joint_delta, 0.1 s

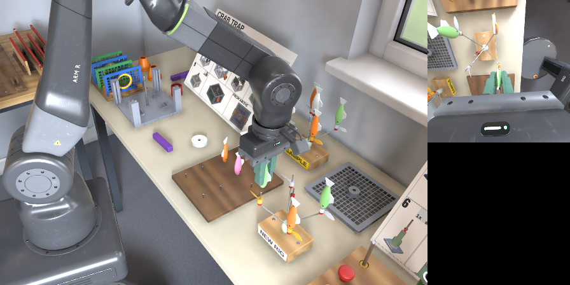R joints 7 30 96 0 54 69, 481 -115 971, 0 0 -100, -97 -25 0, 13. Torso joints 468. Base. Camera 168 -626 1548, 28 72 -64, 93 -36 1

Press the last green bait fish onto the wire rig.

R499504503499492500487 B500500500
